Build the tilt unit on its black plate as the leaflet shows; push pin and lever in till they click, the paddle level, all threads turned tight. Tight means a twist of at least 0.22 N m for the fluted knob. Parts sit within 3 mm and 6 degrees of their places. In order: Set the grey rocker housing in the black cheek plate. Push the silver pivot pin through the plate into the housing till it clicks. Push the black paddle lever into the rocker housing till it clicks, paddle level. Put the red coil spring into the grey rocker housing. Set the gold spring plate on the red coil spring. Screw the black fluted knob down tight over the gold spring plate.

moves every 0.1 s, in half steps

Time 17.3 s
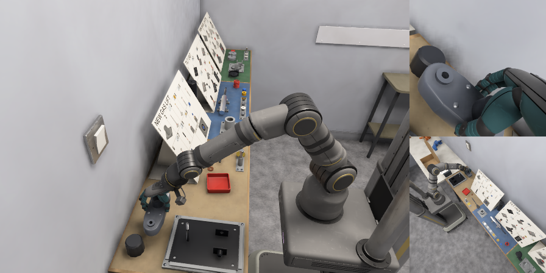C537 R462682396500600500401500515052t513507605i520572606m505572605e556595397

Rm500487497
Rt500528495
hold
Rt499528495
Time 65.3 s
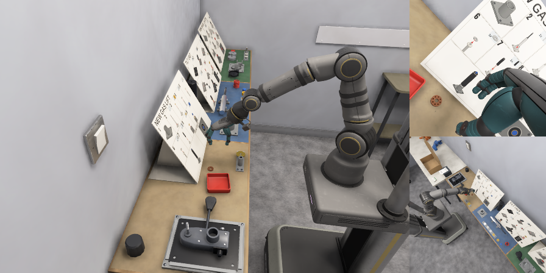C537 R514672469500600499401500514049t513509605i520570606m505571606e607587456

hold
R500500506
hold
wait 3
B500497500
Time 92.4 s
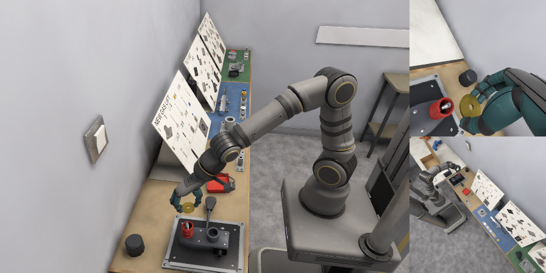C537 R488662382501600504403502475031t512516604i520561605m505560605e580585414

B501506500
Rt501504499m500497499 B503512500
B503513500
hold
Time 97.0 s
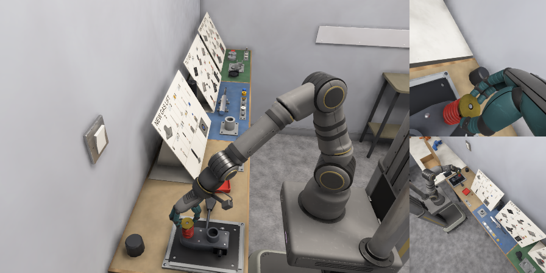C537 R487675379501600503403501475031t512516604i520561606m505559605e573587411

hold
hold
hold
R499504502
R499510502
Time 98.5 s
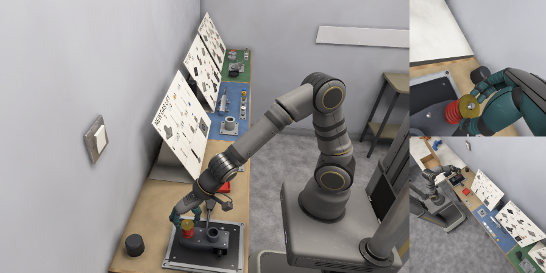C537 R487677379501600503403501475034t512514605i520562606m505561605e573587411

Rt500494500i500508500m500508500
Rt501495500
Rt501497500i500505500m500506500
hold
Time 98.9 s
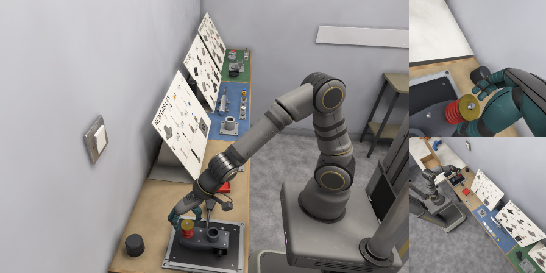C537 R487677379501600503403501475047t512509605i520570606m505569605e573587411

hold
hold
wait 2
R498472501500498500500t500495500i500505500m500505500
R490446499500496500500t500489500i500510500m500511500
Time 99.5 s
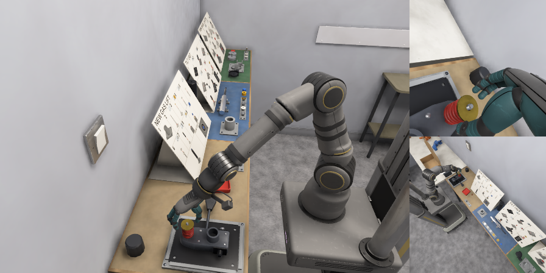C537 R487676379501600503403501475050t512508605i520571606m505570605e573587411

R460428493500482500500t500489500i500511500m500511500
R427434485498466499500
R401462476498452499500
R392498471496448501500
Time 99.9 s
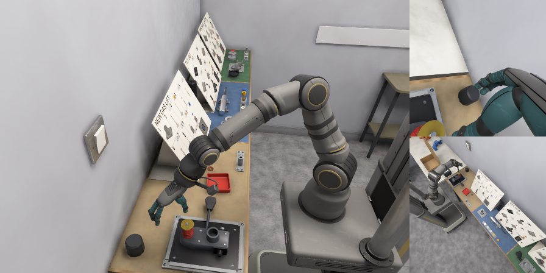C537 R474664375501600502411502455071t512497605i520582606m505581605e566591418

R388534476496446501500
R386556490496446501500
R389568501498448501500
R399574504498452501500
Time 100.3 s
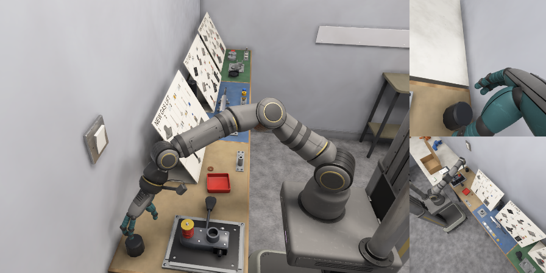C537 R456672373501600500427501431072t512497605i520582606m505581605e544613424

R430576505499466502500
R463568504499482502500
R489542503
hold
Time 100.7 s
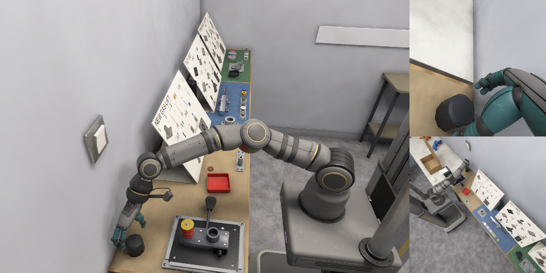C537 R447684373500600500439500421072t512497605i520582606m505581605e535629420

hold
hold
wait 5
R502510499
R505522497
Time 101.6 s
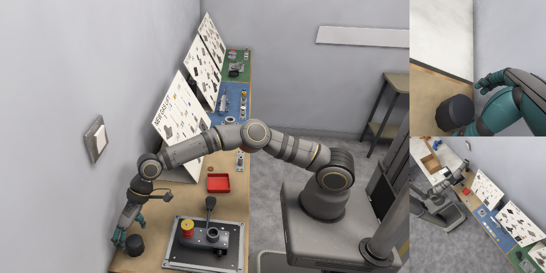C537 R447684373500600500439500421072t512497605i520582606m505581605e535629420

R504532499
R502534501
R501534502
R502530501
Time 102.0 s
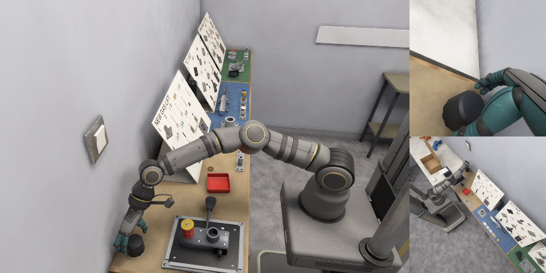C537 R448691373500600500439500421072t512497605i520582606m505581605e535631421

R499520502
hold
hold
R502498501
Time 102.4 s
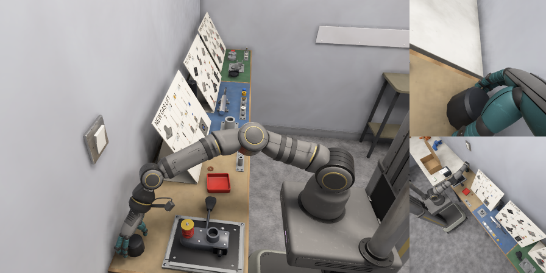C537 R448693373500600500439500421072t512497605i520582606m505581605e534632421

hold
hold
Rt500502500i500499500m500497500
Rt500504500i500497500m500495500
Rt500504500m500495500
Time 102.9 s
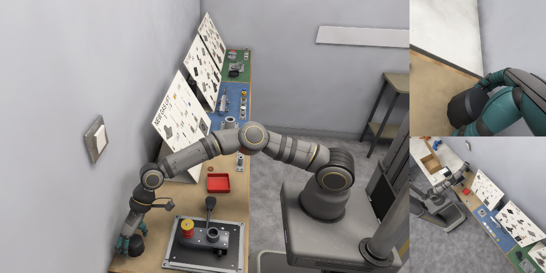C537 R448693373500600500439500421068t512499605i520581606m505579605e534632421

Rt500504500i500497500m500495500
Rt500504500i500497500m500495500
Rt500504500m500495500
Rt500504500i500497500m500495500
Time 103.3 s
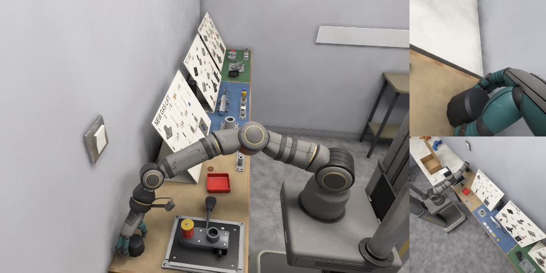C537 R448693373500600500439500421059t513504605i520577606m505573605e534632421

Rt500504500i500497500m500495500
Rt500504500m500495500
Rt500504500i500497500m500498500
Rt500499500m500501500
Ri500497500
Ri500497500
hold
Ri500497500
Ri500497500
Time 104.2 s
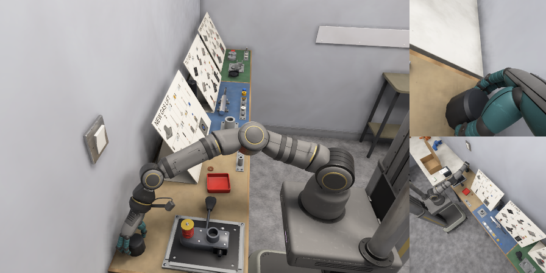C537 R448693373500600500439500421052t513505605i520570606m505571605e534632421

Ri500496500
Ri500499500
Rt500507500i499498499m500496499
Rt501516499i499495499m500492499
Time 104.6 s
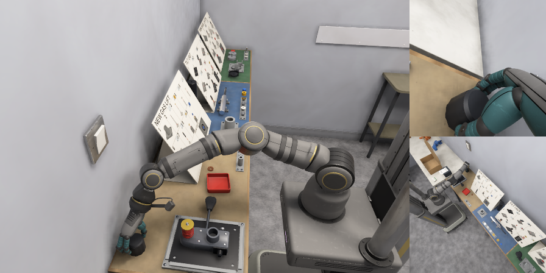C537 R448693373500600500439500421050t513506605i520568605m505569605e534632421

R500496500t501522498i499491499m500490498
R500480500
R500462500t501521497i499488499m500489498
R499442502m500488498e506482502
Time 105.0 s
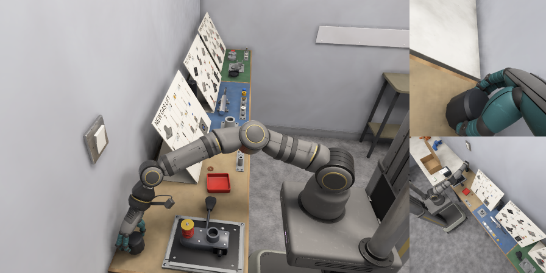C537 R448691373500600500439500421047t513508605i520568605m505569605e535631421

R499432502
R501436502
R502450501
R500470500
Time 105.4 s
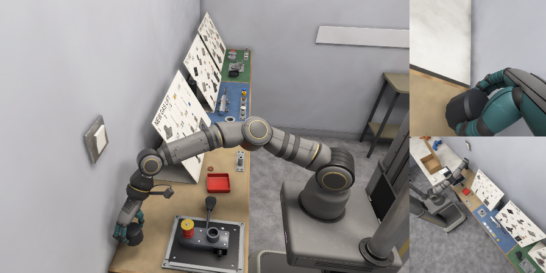C537 R448679373500600500439500421047t513508605i520567606m505568605e536627421

hold
hold
R502498501
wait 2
R515490500500484500500
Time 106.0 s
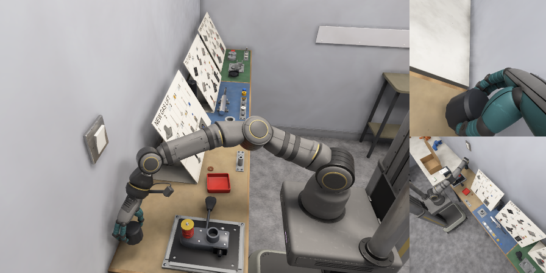C537 R448678373500600500439500421047t513508605i520567606m505568605e536626420

R528478498500466500500
R547466495500448500500
R556458493498436499500
R563454491498428499500
